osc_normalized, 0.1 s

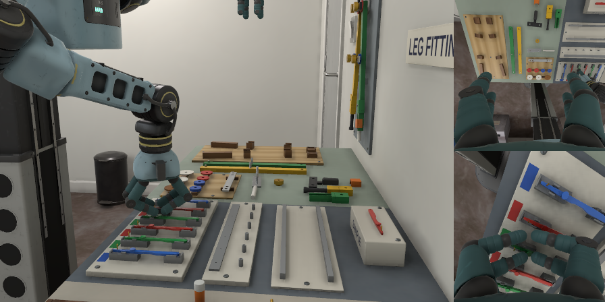R 279 -198 9, -4 7 -100, 90 44 0, 4, tips 19 -11 109, 19 10 109, -19 10 109, -19 -10 109. L 434 125 409, 0 0 -100, 0 -100 0, 112, tips 19 66 131, 19 -66 131, -19 -66 131, -19 66 131. Base. Camera 515 -957 316, -13 97 -23, 99 13 -1

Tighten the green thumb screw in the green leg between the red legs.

[-0.003, -0.002, 0.001, 0.000, 0.002, 0.025, 0.87, 0.000, 0.000, 0.000, 0.000, 0.000, 0.000, 0.000, 0.000, 0.000, 0.000, 0.000, 0.000, 0.000, 0.000, 0.000, 0.000, 0.000, 0.000, -1.00, 0.000, 0.000, 0.000, 0.000, 0.000, 0.000, 0.000, 0.000, 0.000, 0.000, 0.000, 0.000, 0.000, 0.000, 0.000]
